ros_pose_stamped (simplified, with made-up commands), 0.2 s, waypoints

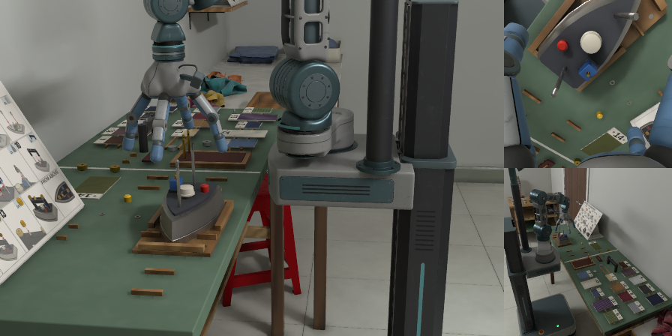R 328 295 156, 0 0 -100, 100 0 0, 160, tips 0 -92 157, 117 0 144, 0 91 158, -117 0 144. Base. Camera -12 1470 493, 15 -94 -31, -99 -15 -2
pose: {position: {x: 0.3278, y: 0.2952, z: 0.1557}, orientation: {x: -0.706, y: -0.708, z: -0.001, w: 0.002}}
gripper: {position: 0.1604}
thumb: {thumb_x: 0.0000, thumb_y: -0.0920, thumb_z: 0.1575}
index: {index_x: 0.1173, index_y: 0.0000, index_z: 0.1437}
middle: {middle_x: 0.0000, middle_y: 0.0913, middle_z: 0.1578}
ring: {ring_x: -0.1173, ring_y: 0.0000, ring_z: 0.1435}
base: {forward: 0.0000, left: 0.0000, turn_left: 0.000}

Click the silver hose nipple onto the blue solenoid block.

thumb: {thumb_x: 0.0000, thumb_y: -0.0934, thumb_z: 0.1569}
index: {index_x: 0.1238, index_y: 0.0000, index_z: 0.1380}
middle: {middle_x: 0.0000, middle_y: 0.0932, middle_z: 0.1570}
ring: {ring_x: -0.1240, ring_y: 0.0000, ring_z: 0.1378}
